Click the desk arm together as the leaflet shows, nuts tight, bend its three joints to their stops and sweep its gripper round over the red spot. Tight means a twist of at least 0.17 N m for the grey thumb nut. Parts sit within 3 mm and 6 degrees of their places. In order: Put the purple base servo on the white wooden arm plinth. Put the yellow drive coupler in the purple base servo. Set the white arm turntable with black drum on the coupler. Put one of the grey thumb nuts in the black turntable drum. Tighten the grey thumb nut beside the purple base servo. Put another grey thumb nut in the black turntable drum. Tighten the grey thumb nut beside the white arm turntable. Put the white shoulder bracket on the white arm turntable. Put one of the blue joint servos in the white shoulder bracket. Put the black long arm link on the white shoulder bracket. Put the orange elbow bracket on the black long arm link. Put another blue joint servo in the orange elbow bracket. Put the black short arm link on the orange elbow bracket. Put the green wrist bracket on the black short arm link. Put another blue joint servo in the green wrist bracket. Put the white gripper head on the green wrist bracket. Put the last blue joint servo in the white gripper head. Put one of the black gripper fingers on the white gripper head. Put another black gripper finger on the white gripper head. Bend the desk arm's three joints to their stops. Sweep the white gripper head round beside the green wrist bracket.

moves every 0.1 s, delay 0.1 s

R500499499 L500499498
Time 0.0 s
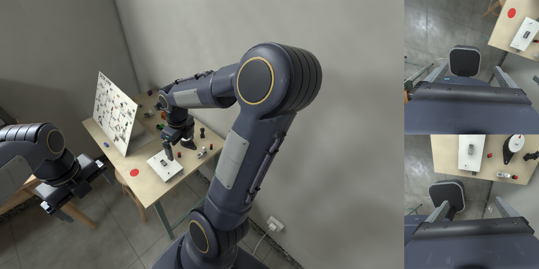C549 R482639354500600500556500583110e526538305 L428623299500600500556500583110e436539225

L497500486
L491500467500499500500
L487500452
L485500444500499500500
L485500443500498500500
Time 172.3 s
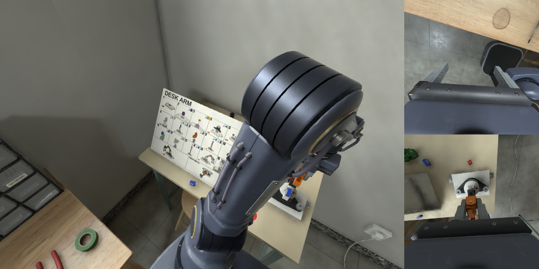C549 R580637325500600500581500441023e526535288 L389626162500600500541500591110e463560138

R500500500
R500498500
R500497500
hold
hold
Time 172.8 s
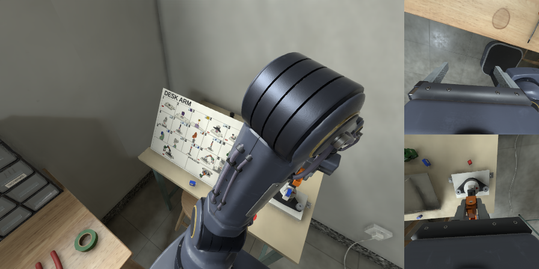C549 R579637324500600500581500441023e526535287 L389625161500600500541500591110e462560138

R500497500500500500510
R500497500500500500508
hold
hold
hold
hold
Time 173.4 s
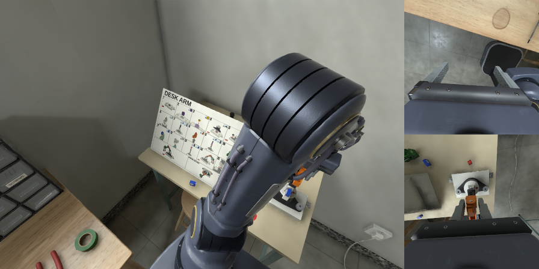C549 R580636324500600500581500441031e526535287 L389626161500600500541500591110e462560138

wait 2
R500481500
R502463503500499500500
R512467515499498500500
R519485531498495501503
R516509542497492502500
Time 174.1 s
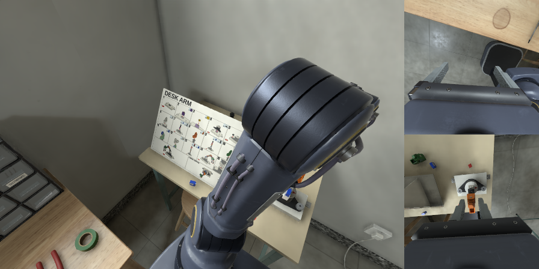C549 R583624329500600499582500443031e525535284 L389626162500600500541500591110e463560138

R506527545496490502500
R491535543496489502500
R480537539496488502500
R474537536495487502500
R471537535495486502500
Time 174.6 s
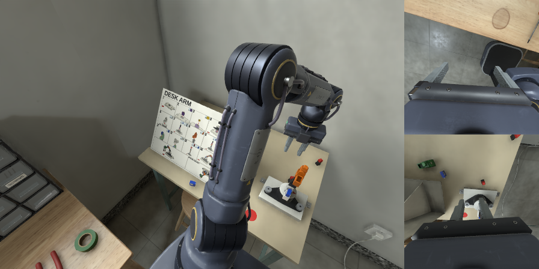C549 R580639350496600491592500461034e524543318 L389626161500600500541500591110e462560138

R469537536495487502500
R470535534496488502500
R470537532496489501500
R474537528497491501500
R482533518498494501500
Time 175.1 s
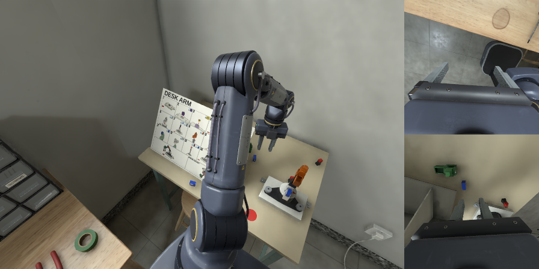C549 R565660368497598481598500483034e519555337 L389626161500600500541500591110e463560138

R489529508499497500500
R495517502
R499505500
hold
hold
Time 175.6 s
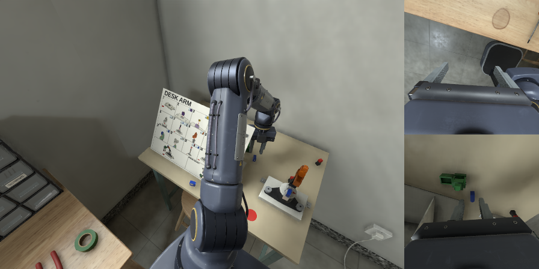C549 R560670372497598479599500487034e518562345 L389626161500600500541500591110e463560138

hold
hold
hold
R500499499
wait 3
R501502498500505500500
R502506498500510500500e499506506
R501511497500508500500e499509508
R499515497
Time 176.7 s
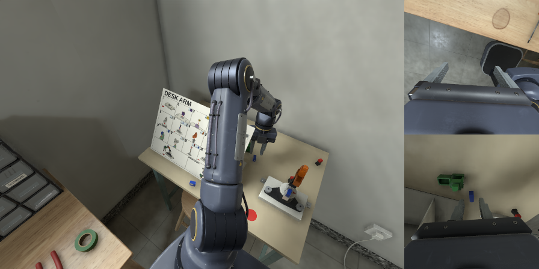C549 R561671372496598479598500479034e518563346 L389626161500600500541500591110e463560138

R499515496
R499513496
R500507498
hold
hold
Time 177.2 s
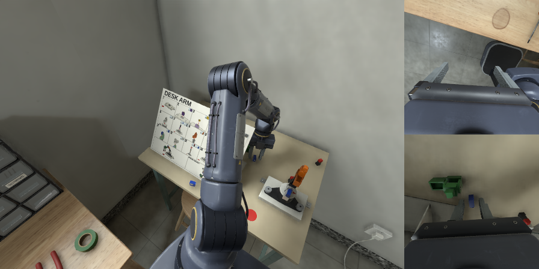C549 R561678370495598479597500477034e518566348 L389626161500600500541500591110e463560138

R500499500500500500466
hold
hold
hold
hold
hold
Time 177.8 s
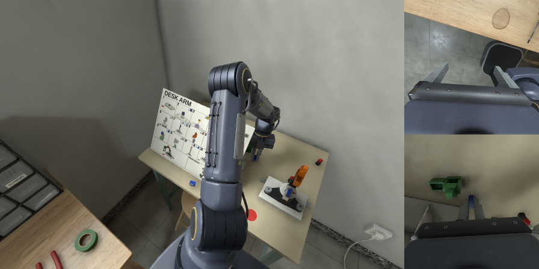C549 R561678370495598479597500477011e518566349 L389626161500600500541500591110e463560138

hold
hold
Re496502502
Re488507506
Re483511509
Re481513510
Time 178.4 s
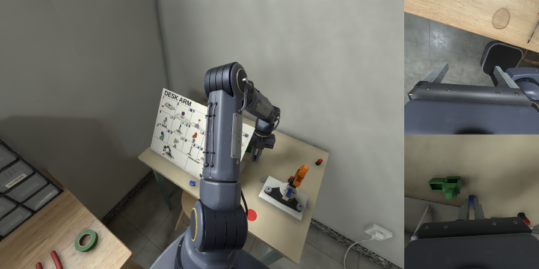C549 R561677370495598480597500477011e516568350 L389625161500600500541500591110e462560138

Re481514510
Re481515510
R503487498500498500500
R508470496500495500500
R520463490500484500500
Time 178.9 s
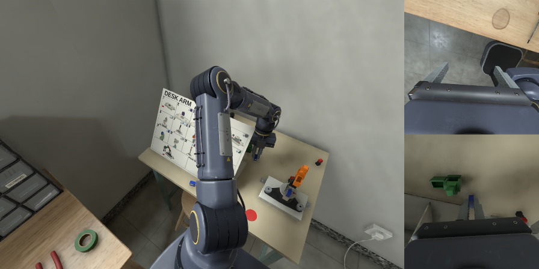C549 R562674370496598479598500479011e507573353 L389626161500600500541500591110e463560137

R531467483500470500500
R533470478500462500500
R526472476500461500500
R516474475500460500500e506469468
R507475476499461499500
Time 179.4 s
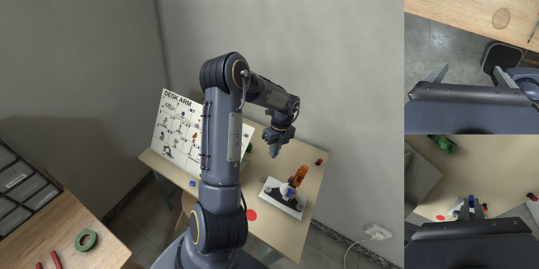C549 R575657360507598481593501537011e513558342 L389626161500600500541500591110e462560138

R502475477499460499500
R500476478500461500500
R500481481500467500500
R499487487500478500500
R498491490499484501500e544491444
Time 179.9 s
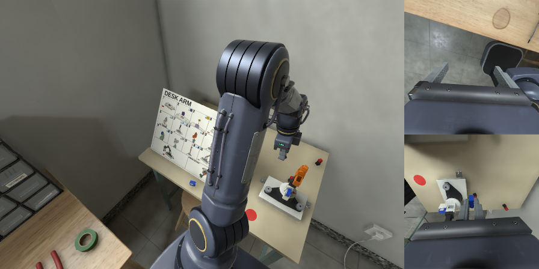C549 R576645349518598490549500587011e520541315 L389626161500600500541500591110e463560138

R499493491499485500500e551499443
R500493491500485500500e538503454
R499487488500479500500e528505452
R497481483500470500500e526509441
R496477479500463499500
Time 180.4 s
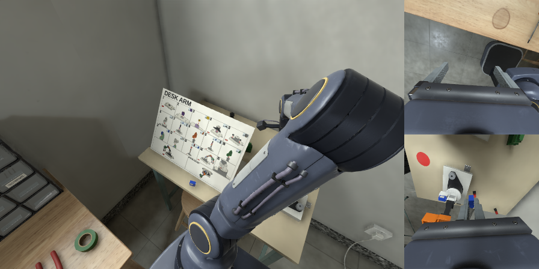C549 R575640343520598496516500599011e541539287 L389625161500600500541500591110e462560138

R495476476500460499500
R494475475500460500500
R493474474500460501500
R493473472499462500500
R492473470499464500500
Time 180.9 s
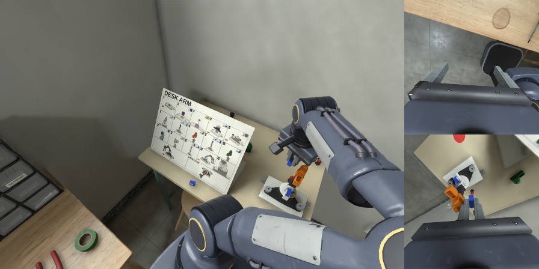C549 R572626330518598512446500584011e552552250 L389626162500600500541500591110e462560138

R492481473499471501500
R494496480499482501500e506526474
R496505490499492501500e508518488
R498504497
hold
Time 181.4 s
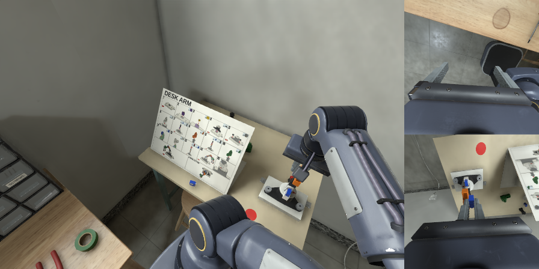C549 R570621319512598517419500559011e555568232 L389626162500600500541500591110e462560138

R499500501500500500500
hold
R505502501
R513505500499501499500
R515509500
R511512500500502499500
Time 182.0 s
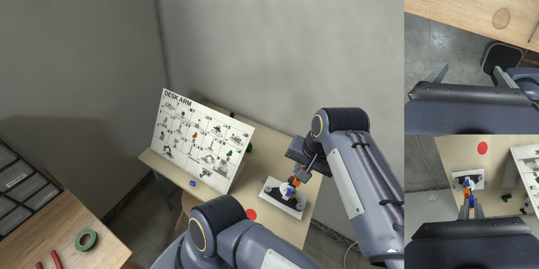C549 R572622319513598516419501559011e556569232 L389626162500600500541500591110e462560138

R505513500
R502510501500501499500
R500506501
R500504502
R501502502
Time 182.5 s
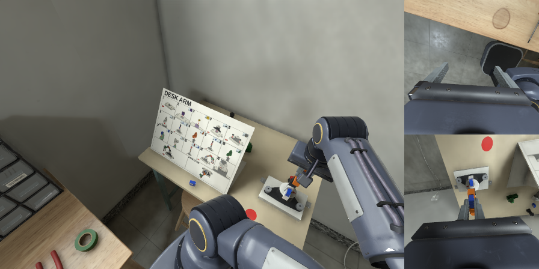C549 R575627319514598516420502561011e557570232 L389626162500600500541500591110e462560138

R501502502
R500502501
R499502501
R499502501
hold
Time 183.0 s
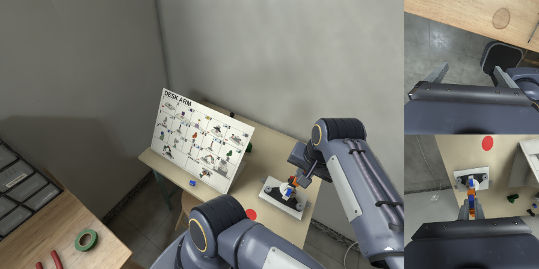C549 R576628319514598516420502560011e558570232 L389626162500600500541500591110e462560138

hold
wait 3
R499500502
hold
hold
hold
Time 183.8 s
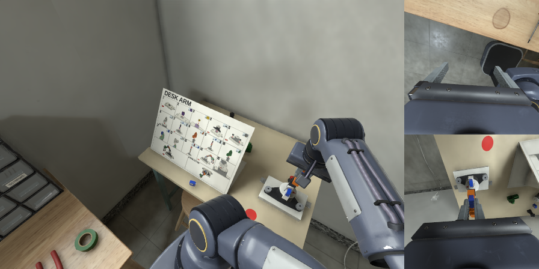C549 R575629319514598516420502560011e558570233 L389626162500600500541500591110e462560138

R500503502
R499505502
R499506502
R500506501
R500507501501499499500
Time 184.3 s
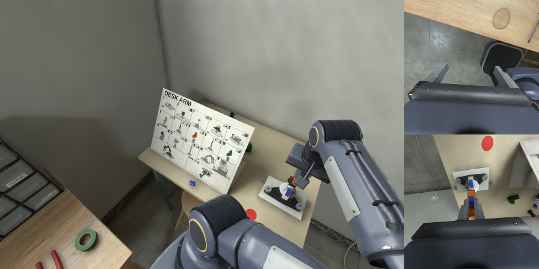C549 R575630319514598516421502561011e558570233 L389626162500600500541500591110e463560138

R500509502
R500509502
hold
hold
R500506502
R500503502499500501500
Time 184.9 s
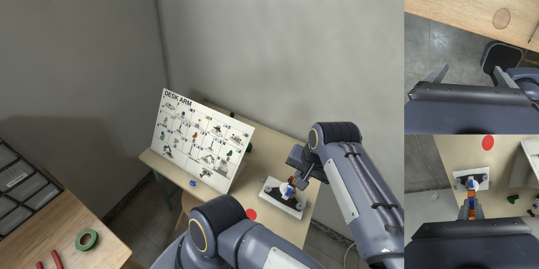C549 R575630319515597517420502560011e558571233 L389626162500600500541500591110e463560139

R500501502
R500499502
R500498502
hold
hold
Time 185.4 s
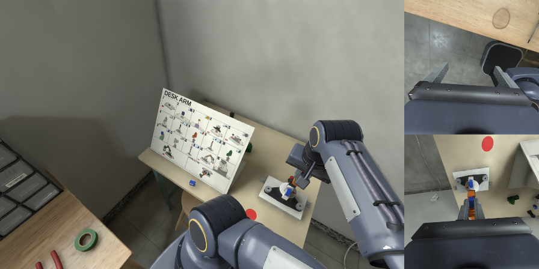C549 R575630319514598516420502560011e558570233 L389625162500600500541500591110e462560138

R500499502501500499510
R500499502501500499508
hold
hold
R499499501
hold
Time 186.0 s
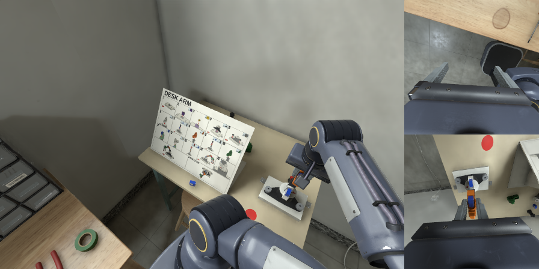C549 R575630319514598516420502560020e558570233 L389626162500600500541500591110e462560138

hold
hold
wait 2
R498487499
R497473497
R497464497
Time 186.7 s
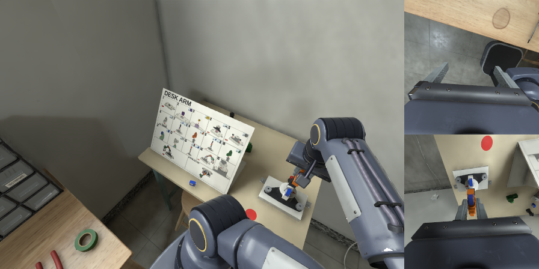C549 R575626319515598517420502560019e557570232 L389625162500600500541500591110e462560138

R498462499
R499465500
R499472501
R500484501
hold
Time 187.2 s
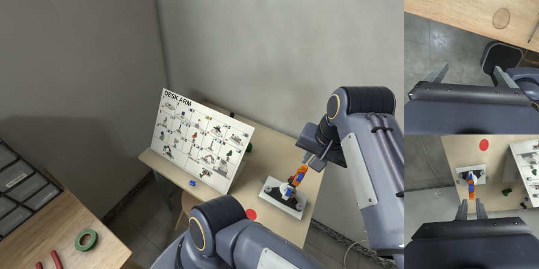C549 R574608318515598517420502560019e554566233 L389626162500600500541500591110e462560138

R500500501
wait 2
R499499502
R499497504500502500500
R499494507501506500500
R500490510502509500500
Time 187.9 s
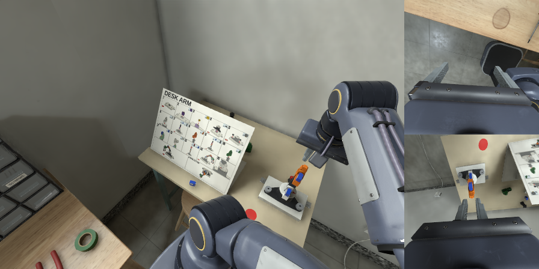C549 R574607319515598516422501562019e553565234 L389626162500600500541500591110e462560138

R499487513502511500500
R498484517502514499500
R497482521503517499500
R495481525505518500500e485476522
R494480530506520500500
